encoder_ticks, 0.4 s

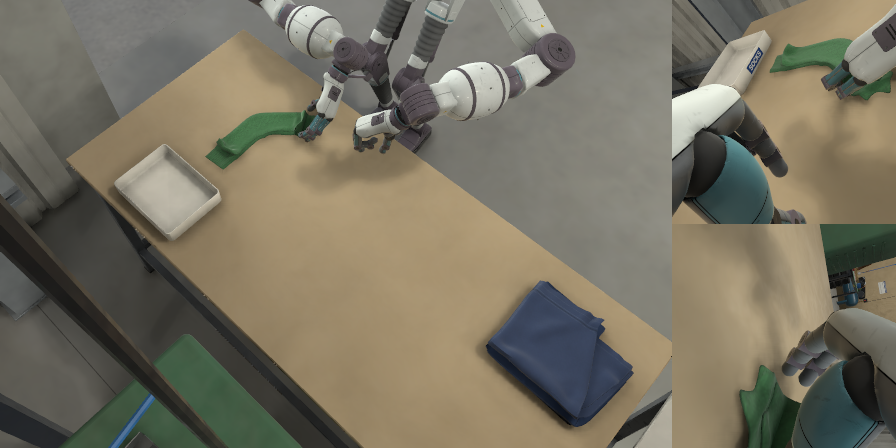R joints 76 12 -80 105 -1 -94 31, 665 144 25, 41 -47 -78, 80 60 6, 99, tips 21 -2 153, 30 118 155, 5 118 154. L joints 57 66 -24 102 89 -70 -31, 680 416 155, 1 0 -100, -64 77 0, 23, tips 21 -28 153, 22 -87 155, 9 -54 93. Torso joints 452. Base. Camera 1520 1111 1677, -34 -35 -88, -68 73 -2
2917,2180,1133,3241,2033,984,2399,99,21,-2,153,30,118,155,5,118,154,2698,2798,1771,3206,3065,1251,1698,23,21,-28,153,22,-87,155,9,-54,93,452,0,0,2048

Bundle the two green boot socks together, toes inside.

2912,2181,1131,3236,2028,991,2401,99,21,-2,153,30,118,155,5,118,154,2699,2797,1771,3205,3064,1250,1698,23,21,-28,153,22,-88,155,9,-54,93,452,0,0,2048
